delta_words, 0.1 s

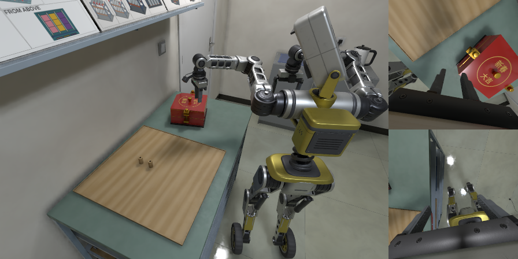R 489 511 972, 0 100 0, 100 0 -6, 110. L 32 567 996, -1 100 1, -34 -1 94, 36. Base. Camera 1664, 1 62 78, 100 -2 0

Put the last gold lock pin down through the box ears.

R right 0 L right 2 up 2 near 2 tipaway 0 B500500500
